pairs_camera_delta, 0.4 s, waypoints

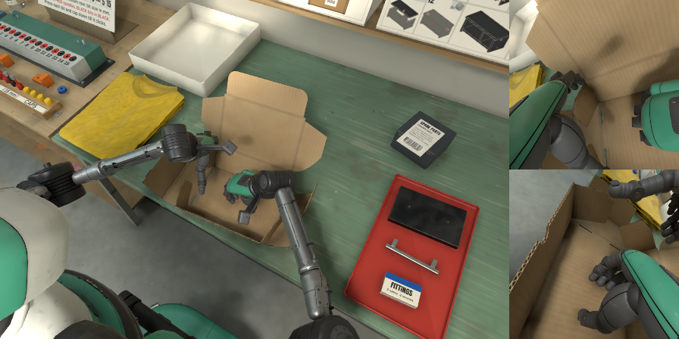R -34 94 928, 5 55 84, -81 -46 35, 44, tips 15 17 125, 21 76 126, 4 76 125, -13 76 122, -27 78 110. L -119 0 895, 5 67 74, -11 74 -66, 96, tips 15 36 107, 21 -129 107, 4 -130 108, -12 -131 105, -31 -125 83. Base. Camera 838, -6 -56 -83

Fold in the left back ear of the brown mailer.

R: position x=+1 y=+8 z=+9 rotation rx=-0.4 ry=+0.0 rz=-0.1 grip=-4 thumb thumb_x=+0 thumb_y=+4 thumb_z=+0 index index_x=+0 index_y=+0 index_z=-1 ring ring_x=+0 ring_y=+0 ring_z=+0 little little_x=+0 little_y=+0 little_z=+0 | L: position x=-6 y=+20 z=+4 rotation rx=-0.1 ry=+0.0 rz=+0.1 thumb thumb_x=+0 thumb_y=+0 thumb_z=+0 index index_x=+0 index_y=+0 index_z=+1 middle middle_x=+1 middle_y=+0 middle_z=+0 ring ring_x=+0 ring_y=+0 ring_z=+0 little little_x=+0 little_y=+0 little_z=+0 | base forward=+0 left=+0 turn_left=+0.0
